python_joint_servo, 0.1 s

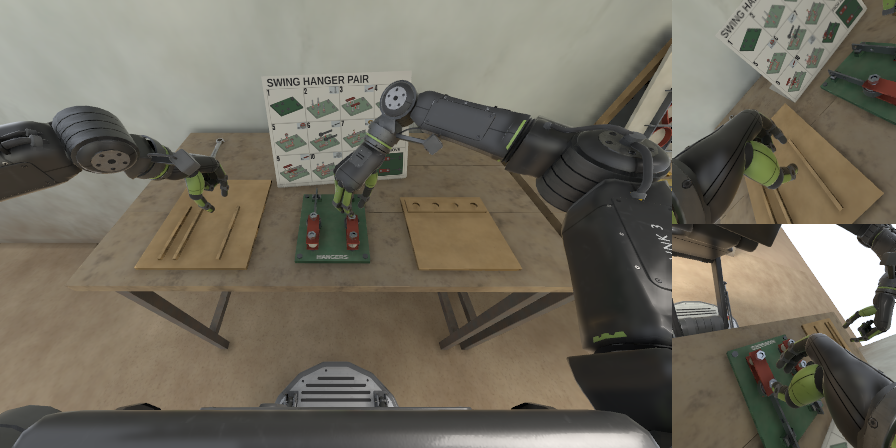R joints 95 25 -93 76 131 -81 -77, 465 -44 90, 0 0 -100, -58 82 0, 21, tips 15 30 124, 23 66 125, 6 66 125, -10 40 66, -21 39 59. L joints 126 69 -121 119 79 -56 40, 466 267 113, 0 0 -100, -97 26 0, 22, tips 15 -21 124, 15 -72 125, 7 -44 74, -10 -40 66, -21 -39 59. Torso joints 328. Base. Head 0 50. Camera 100 1 462, 64 0 -77, 0 -100 0
right.servo_j([1.664, 0.436, -1.626, 1.319, 2.286, -1.419, -1.352])
right.gripper.move(0.021)
right.move_thumb(0.015, 0.030, 0.124)
right.move_index(0.023, 0.066, 0.125)
right.move_middle(0.006, 0.066, 0.125)
right.move_ring(-0.010, 0.040, 0.066)
right.move_little(-0.021, 0.039, 0.059)
left.servo_j([2.195, 1.196, -2.115, 2.085, 1.383, -0.976, 0.696])
left.gripper.move(0.022)
left.move_thumb(0.015, -0.021, 0.124)
left.move_index(0.015, -0.072, 0.125)
left.move_middle(0.007, -0.044, 0.074)
left.move_ring(-0.010, -0.040, 0.066)
left.move_little(-0.021, -0.039, 0.059)
torso.move(0.328)
base.move(0.000, 0.000, 0.000)
head.move(-0.001, 0.871)

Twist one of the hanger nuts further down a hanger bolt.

right.servo_j([1.636, 0.309, -1.595, 1.134, 2.279, -1.655, -1.627])
right.gripper.move(0.001)
right.move_thumb(0.015, 0.034, 0.123)
right.move_index(0.023, 0.063, 0.124)
right.move_middle(0.006, 0.064, 0.124)
right.move_ring(-0.009, 0.040, 0.066)
right.move_little(-0.020, 0.039, 0.059)
left.servo_j([2.195, 1.196, -2.115, 2.085, 1.384, -0.976, 0.695])
left.gripper.move(0.021)
